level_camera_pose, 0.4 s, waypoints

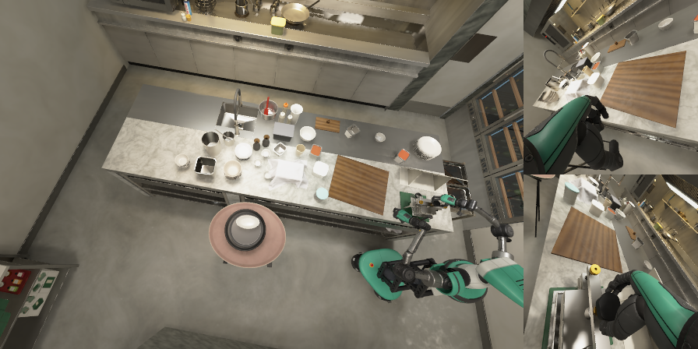R 1505 1661 441, 0 100 0, -70 0 71, 48, tips 10 12 124, 25 75 125, 7 77 125, -10 41 57, -22 41 52. L 1099 1595 316, -1 100 0, 50 0 -87, 26, tips 16 -18 106, 17 -76 107, 6 -43 74, -10 -40 66, -21 -39 59. Base. Camera 1925, 5 93 37, 100 -5 0
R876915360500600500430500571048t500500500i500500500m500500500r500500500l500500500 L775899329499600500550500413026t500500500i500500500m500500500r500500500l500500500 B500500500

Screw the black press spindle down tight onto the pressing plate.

R876915360500600500437500578033t510522497i498489498m499488498r500502499l500501499 L775898329499600500550500413026i500499500r500500499l501500499
